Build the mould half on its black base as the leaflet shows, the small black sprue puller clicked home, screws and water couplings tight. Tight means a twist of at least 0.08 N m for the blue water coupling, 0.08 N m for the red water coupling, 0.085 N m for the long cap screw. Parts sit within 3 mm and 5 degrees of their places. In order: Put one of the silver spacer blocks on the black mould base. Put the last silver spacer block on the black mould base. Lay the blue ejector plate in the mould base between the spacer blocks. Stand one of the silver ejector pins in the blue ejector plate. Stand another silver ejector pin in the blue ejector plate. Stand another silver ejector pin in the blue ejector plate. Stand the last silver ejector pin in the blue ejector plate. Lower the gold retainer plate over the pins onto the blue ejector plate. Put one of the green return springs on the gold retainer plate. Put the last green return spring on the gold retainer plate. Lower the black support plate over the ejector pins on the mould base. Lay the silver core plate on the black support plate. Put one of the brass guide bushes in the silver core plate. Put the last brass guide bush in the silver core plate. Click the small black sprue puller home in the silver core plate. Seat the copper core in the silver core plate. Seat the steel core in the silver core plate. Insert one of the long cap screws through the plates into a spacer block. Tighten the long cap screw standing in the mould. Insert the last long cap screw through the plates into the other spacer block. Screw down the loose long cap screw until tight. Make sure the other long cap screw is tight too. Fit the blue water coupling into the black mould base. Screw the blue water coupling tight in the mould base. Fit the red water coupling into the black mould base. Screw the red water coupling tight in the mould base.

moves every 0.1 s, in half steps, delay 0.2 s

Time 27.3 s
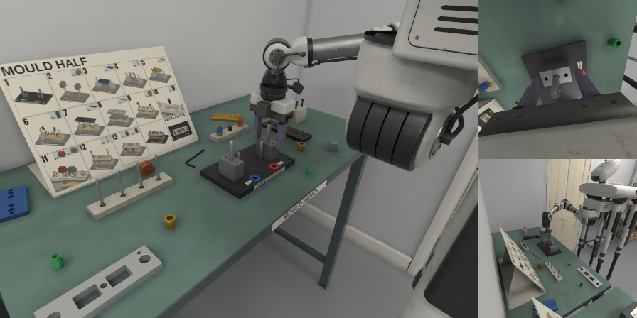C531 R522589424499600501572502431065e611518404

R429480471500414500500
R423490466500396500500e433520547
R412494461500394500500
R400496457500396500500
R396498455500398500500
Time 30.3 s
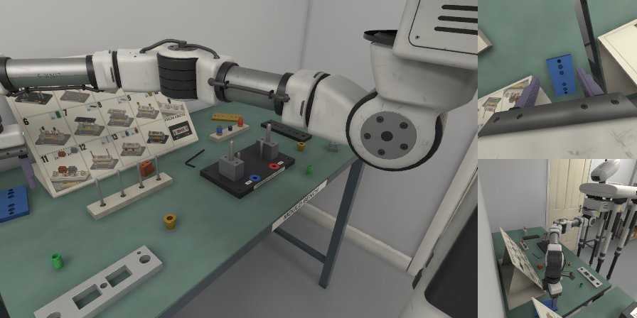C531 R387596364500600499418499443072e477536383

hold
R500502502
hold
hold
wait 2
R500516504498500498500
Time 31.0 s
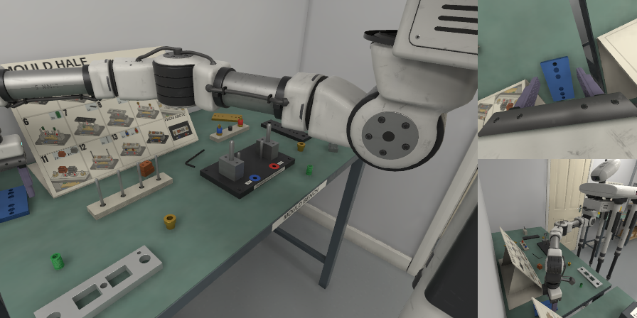C531 R386600363499600500417499444072e476539380

R499532506
R499536506
R498524502
R498512500
hold
hold
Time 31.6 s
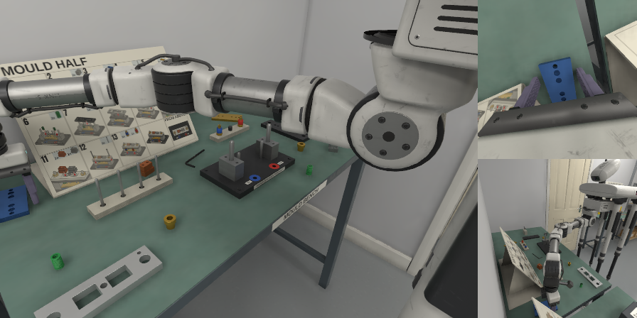C531 R385606364500600499417499444072e475542379

hold
R500500500500500500460
R500500500500500500460
R500500500500500500460
hold
R500500500500500500460
R500500500500500500460
R500500500500500500490
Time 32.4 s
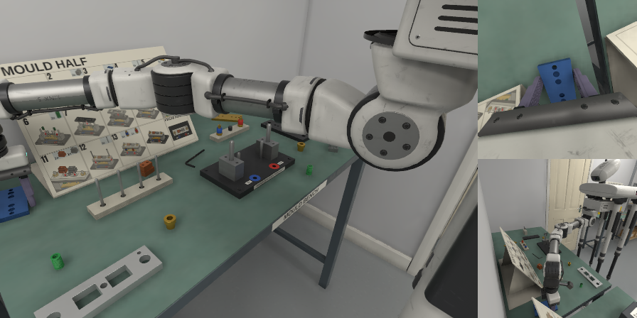C531 R385606364500600499417499444055e475542379

R500500500500500500490
R500500500500500500490
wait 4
R500476500
R500448500
R498416502
R500400502
R500388500
R500386500
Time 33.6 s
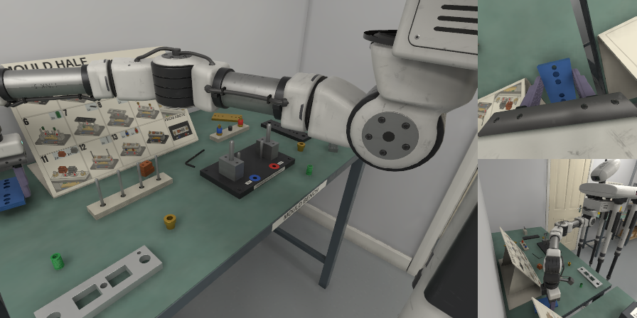C531 R385597365500600499417499444056e475537379

R504384500
R510388503
R525402509500506500500
R543426514500516498500
R570462525500524498500
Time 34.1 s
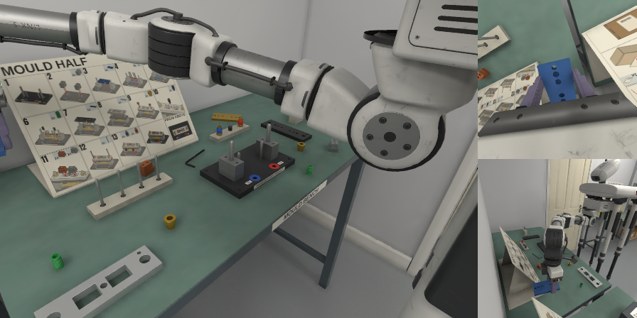C531 R386568365500600499417499444056e475523377

R595492534500530500500e579498609
R610508542500534500500e591508614
R613510540498536498500
R611510538498536498500
R609510537500536498500
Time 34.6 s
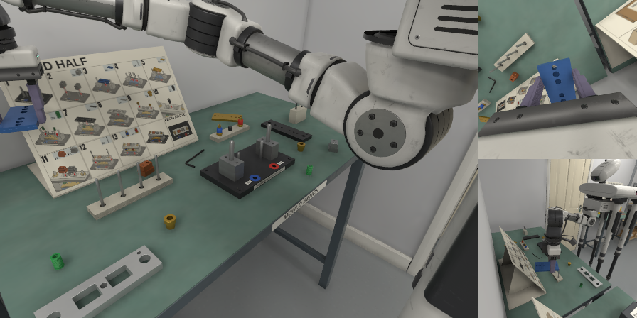C531 R405559372499600500407499462056e491519397

R609510537500534498500
R611510538498534498500
R611510538498536500500
R611510540500536500500
R609510539500534498500
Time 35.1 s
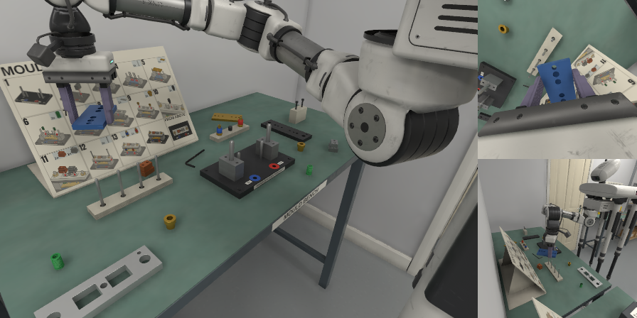C531 R433561382499600500400499492056e516519416

R609510537500534498500
R609510537500536500500
R609510537500536500500
R609510539498536500500
R609510539498534498500
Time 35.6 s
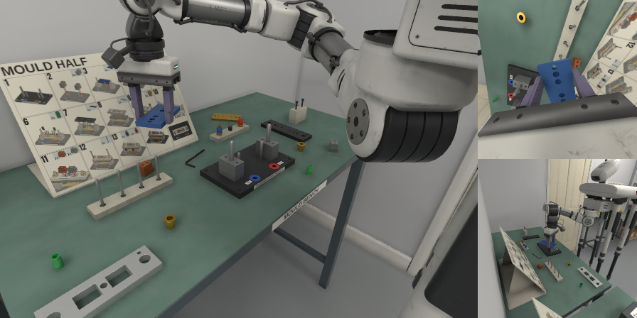C531 R460564392499600500403499523056e545520424

R609510539500534498500
R609510537500534498500
R609510537500536500500
R605512537500534500500e612526465
R583530529500528500500e592532467
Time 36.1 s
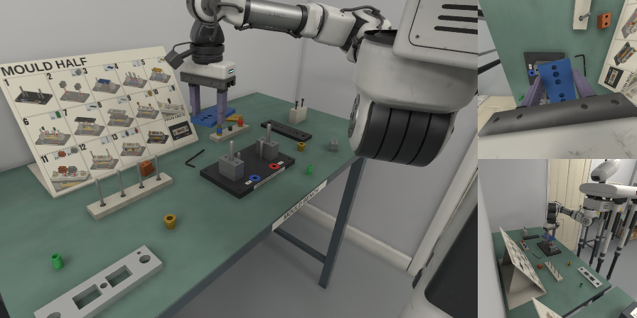C531 R491567403499600500416499554056e582523421

R558554520500520498500
R531574511500510498500
R512578505
R502562500
R500540500
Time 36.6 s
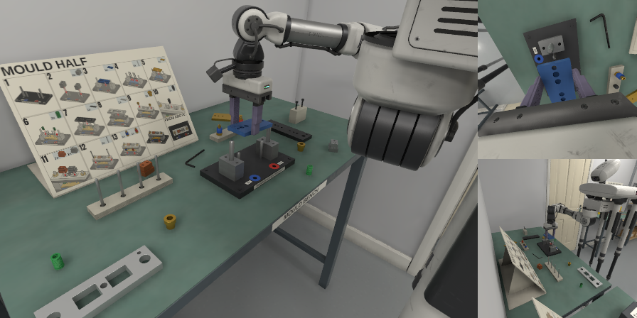C531 R507579409500600500428499569056e597532416

R500518500
R500506500
hold
hold
hold
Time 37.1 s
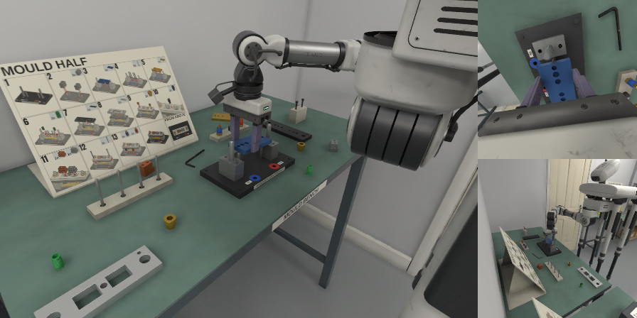C531 R507587409499600501428499569056e598535416

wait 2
R500502500506500497500
R502506498511500491500
R502510498
R500514498
R500522498
R500528500
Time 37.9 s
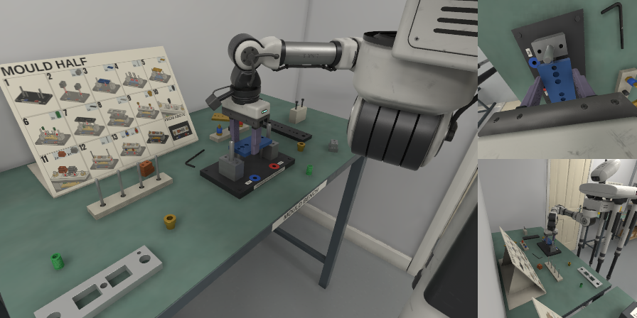C531 R507589409503600505428499569056e595533417

R500534500
R500538500
R500538500
R500534500
R500524500
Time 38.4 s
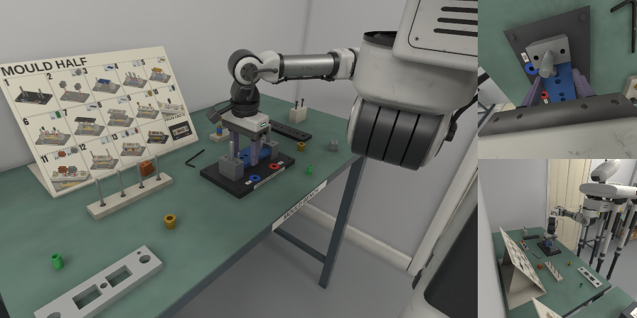C531 R507597409503600505427499569056e595536417

R500516500
hold
R500502500
hold
hold
R500502500500500500510
R500502500500500500509
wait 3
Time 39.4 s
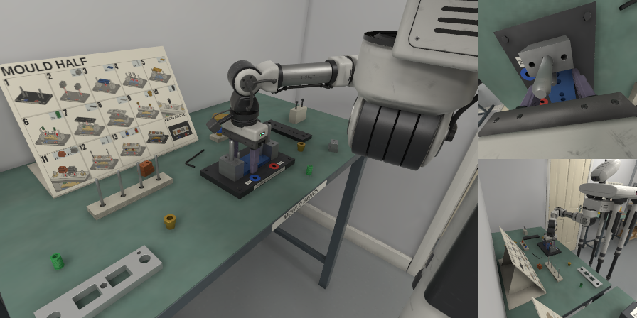C531 R507602409503600505428499569056e595539417

hold
hold
hold
R500476500
R498450500
R494424497e498466502
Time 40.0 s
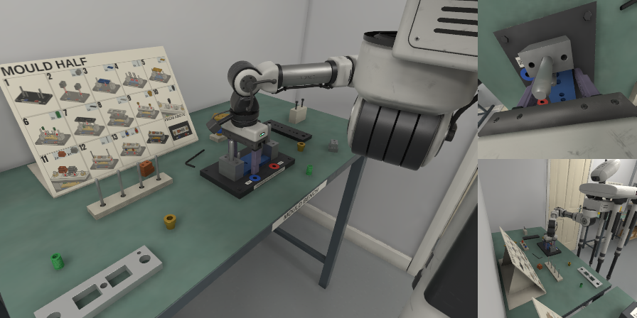C531 R507602409503600505428499569065e595539417

R490408495e490460503
R477400488e473452509
R460406478
R433438465498500500500
R412474453498500502500
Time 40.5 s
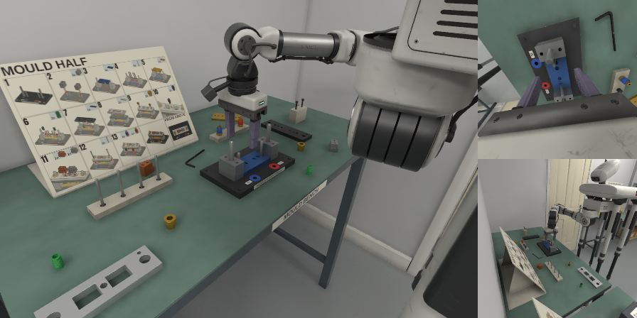C531 R504580407503600505427498569065e593530418

R401496446498500502500
R399504443498500502500
R399506445498500502500
R401508446498498504500
R401508446498498504500
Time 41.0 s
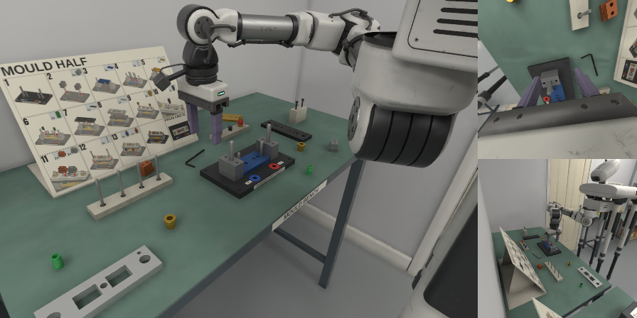C531 R479575392502600503427499569065e561522425

R401506446
R401506446498500502500
R399506445498500504500
R399508445498500504500
R403506448
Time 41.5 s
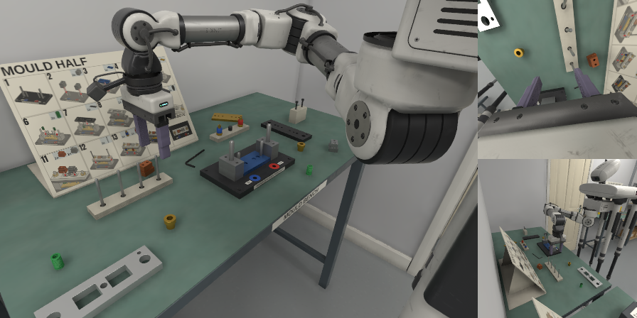C531 R456577379501600501427500568065e537522424

R412510453498500502500
R424514458498500504500e429518471
R449520473
R473520485
R490514497
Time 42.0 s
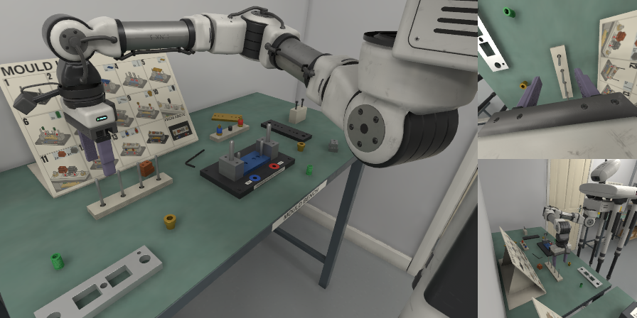C531 R433580366499600499427500568065e511524414

hold
hold
R500500500
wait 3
R500516500500500498460
R498532502500500498460
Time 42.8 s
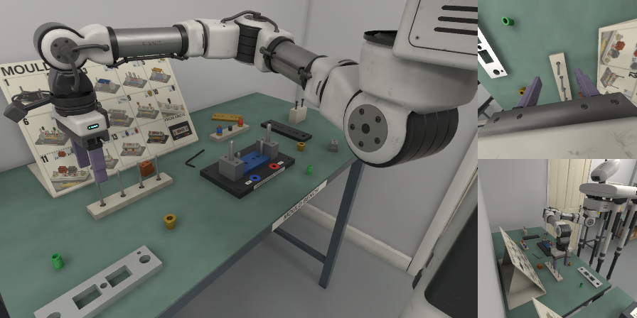C531 R431582366499600499427500568065e510525414

R498540502500500500460
R500536502
R502526500498500500472
R500518500
R500510500500500500500
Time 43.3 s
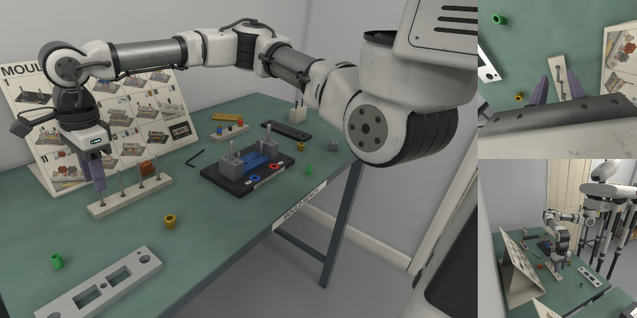C531 R431590366499600499427500568025e509529414

hold
R500500500
hold
hold
hold
R500500500500500500478
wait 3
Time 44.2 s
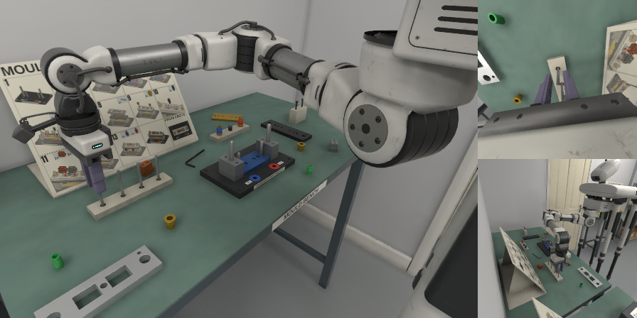C531 R431591366499600499427500568022e509530414

hold
hold
hold
hold
R500476500
R502448500
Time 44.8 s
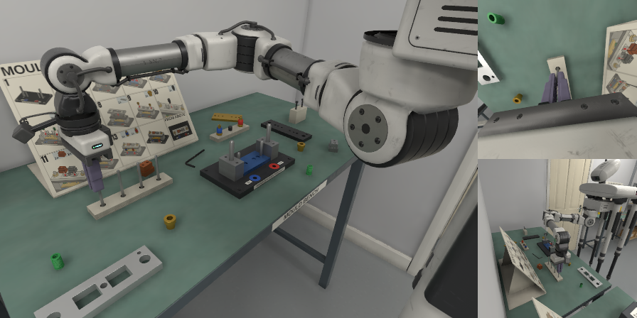C531 R431591366499600499427500568004e509530414

R506416503
R511400507
R526396517
R545410527
R570448541
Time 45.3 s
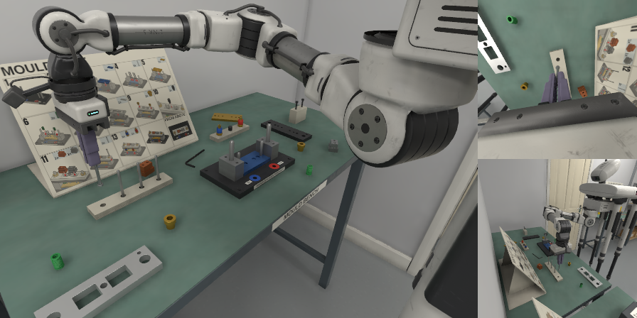C531 R433574367499600499427500568004e511522414

R589486553500500498500
R598510560e603514539
R600516561e609524535
R600520561
R600520561
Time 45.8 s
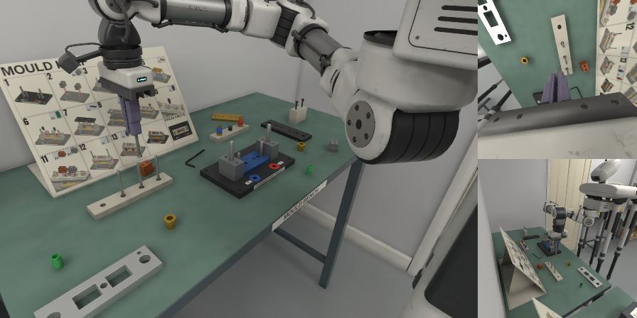C531 R453565379499600499427500568004e530518421

R600520561
R601518559
R599518558
R599516558
R600518561
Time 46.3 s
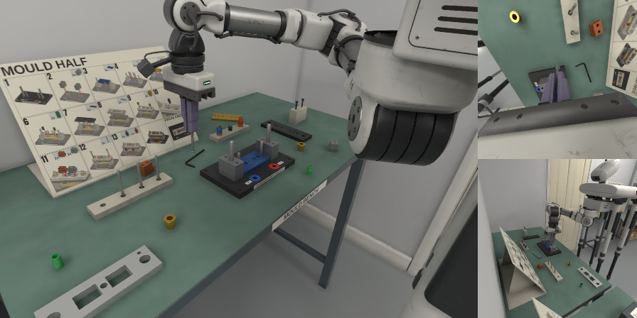C531 R481571397499600500427500568004e567525425

R600518561
R600518561502500498500e615508458
R597520558e610490449
R583530549e589500453
R566542539e566520463
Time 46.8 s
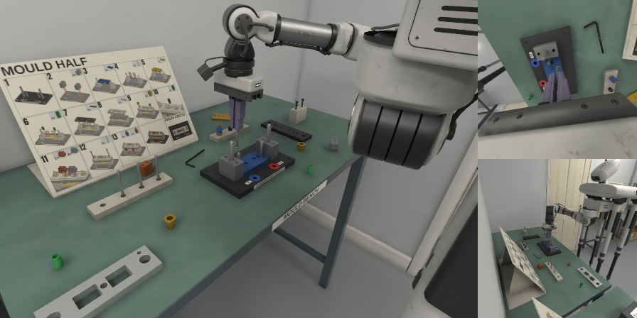C531 R504575411499600500427499568004e591529419

R540542524
R519534512
R504520502
R500508500
hold
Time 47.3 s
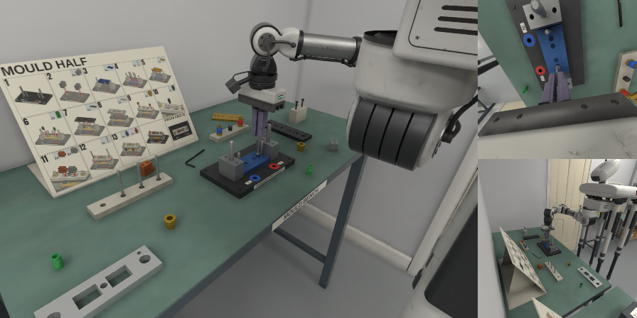C531 R516584418500600501427500568004e606532410

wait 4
R498502504493502493500
R495504506485502488500
R491506507482500484500
R493508505486500484500
R496506504491500489500
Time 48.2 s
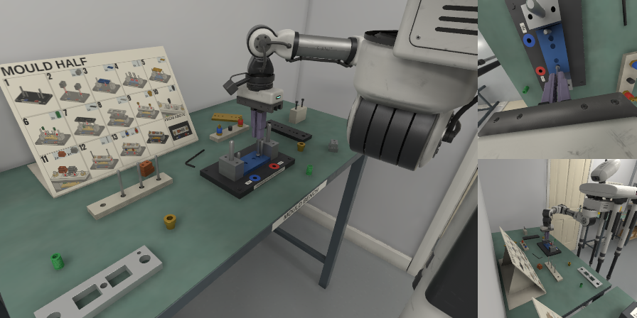C531 R516585419504600496428506569004e604532412

R498504502
R498502504
R498502504502500502500
R500502500507500507500
R505502494514500516500
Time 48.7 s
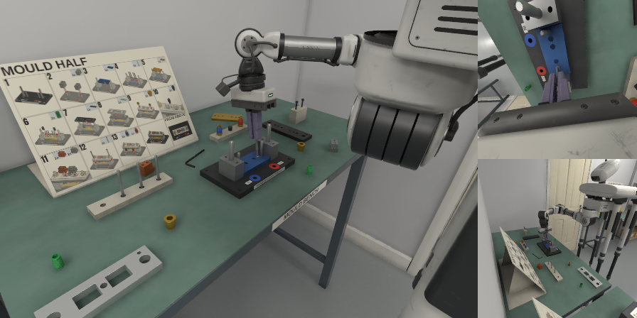C531 R514586420512599489428516568004e598532416

R507502493518500520500
R509502491516500520500
R505502494511500511500
R502502498
hold
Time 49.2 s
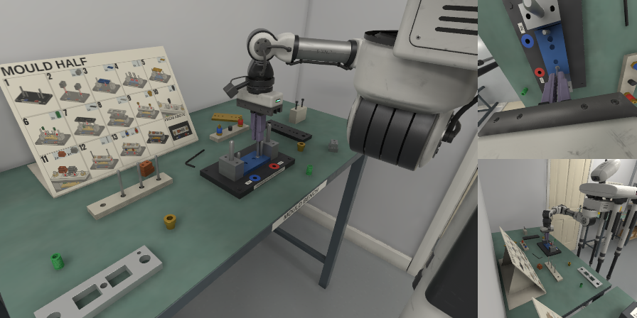C531 R516587418500600499427501569004e606534411

hold
R500500500500500502510
R500500500500500502509
hold
hold
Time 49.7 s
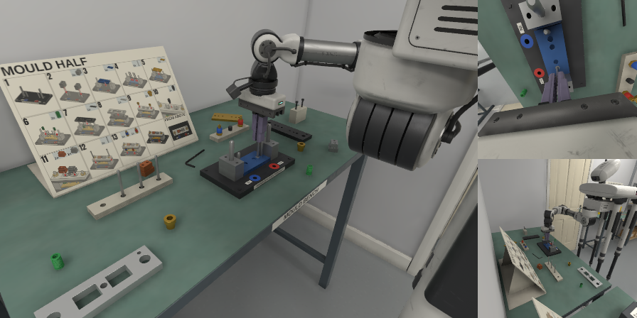C531 R516587418499600501427498569004e607534410

hold
hold
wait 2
R500478500500500500509
R494454497
R471442485
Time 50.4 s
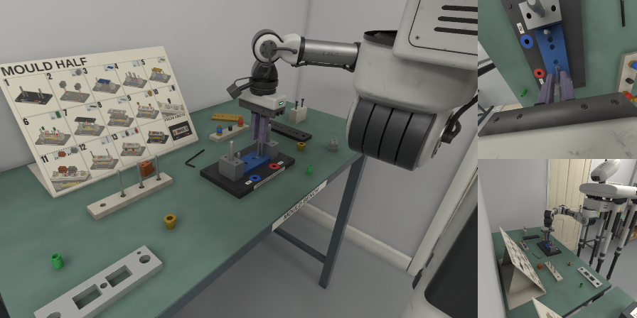C531 R516587418498600501427498569013e608534410

R443448470
R418466455
R407486448
R403498446
R401504446
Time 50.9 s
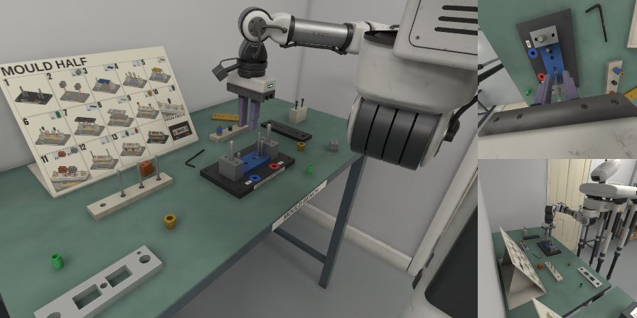C531 R506575413498600501427498569022e597527415

R401504446
R401506446
R401506446
R401506446498500500500
R401506446
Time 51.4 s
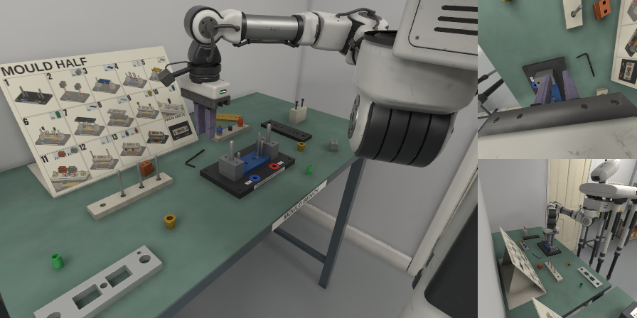C531 R481576398498600500427498569022e569522424

R401506446
R403506446
R403506448
R412510453
R426514458
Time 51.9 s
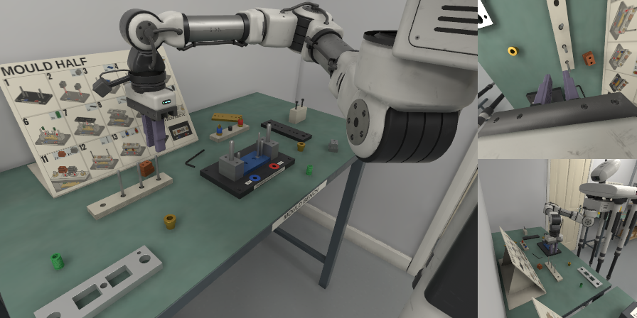C531 R455577384499600499427500569022e538521424

R451518473
R471520485
R488514495
hold
hold
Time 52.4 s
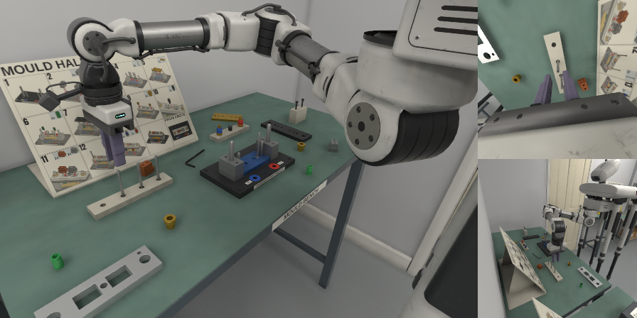C531 R439581375499600499427500569022e520522418

hold
hold
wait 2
R500516502e498516502
R500532502500500498500
R500540500
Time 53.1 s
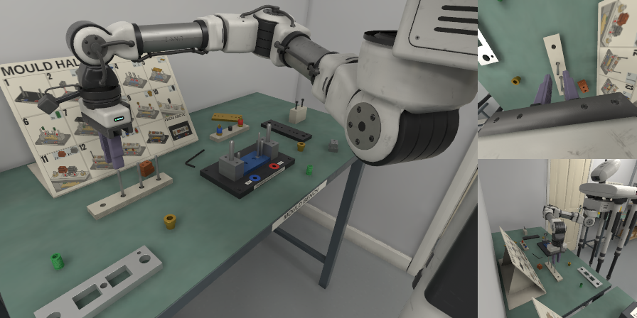C531 R439583375498600499427499569022e520523419

R500536500
R502528500
R500518500
R500508500
hold
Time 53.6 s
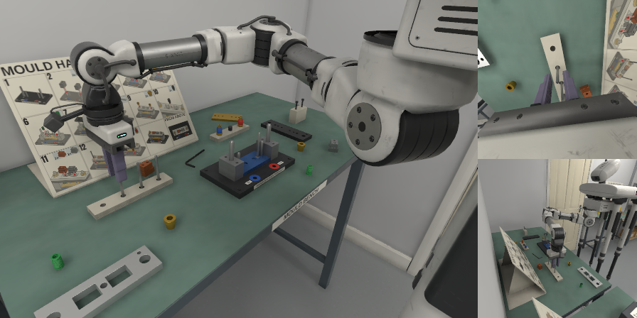C531 R439590375499600499427500569022e519527419

hold
R500500500500500500478
hold
hold
hold
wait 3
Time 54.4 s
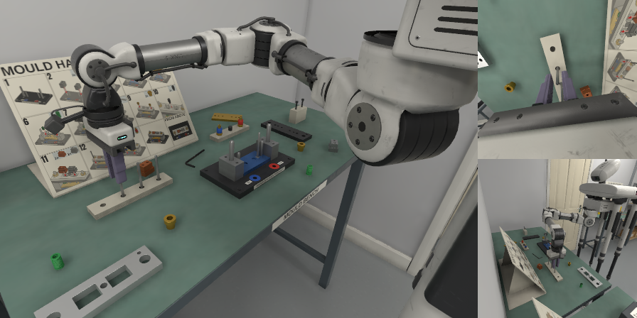C531 R439591375499600499427500569011e519528419

hold
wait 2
R500476500
R502448502
R504418502
R510402505
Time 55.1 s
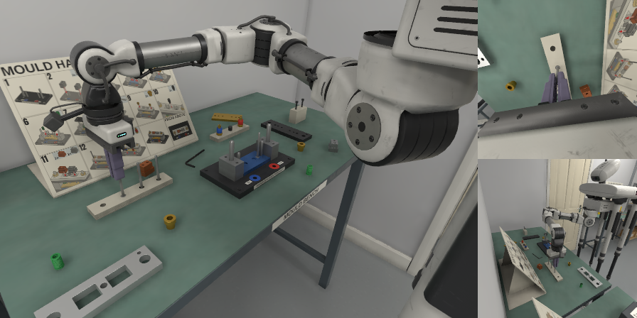C531 R439588375499600499427500569004e519527419

R525398513
R546408525
R571446537
R590486547
R599514552500500498500
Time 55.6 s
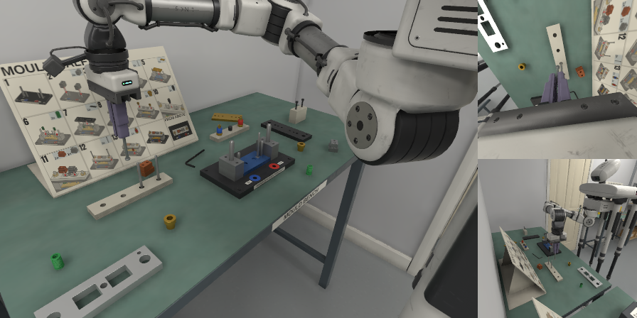C531 R448564380499600499427499569004e530515420

R601520555
R601522553
R601522553
R601522553e619532500
R601520555
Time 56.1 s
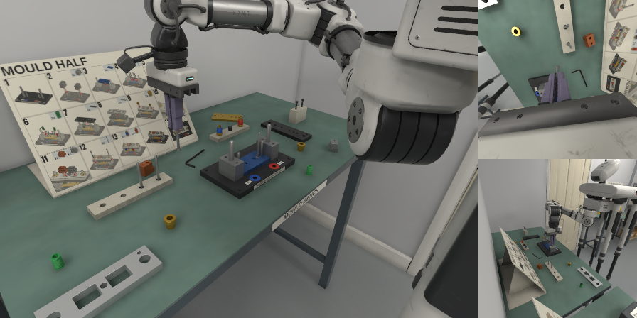C531 R471568392499600500427499569004e553518424

R599520554
R599522552
R601522553502500498500
R599524550
R584534545
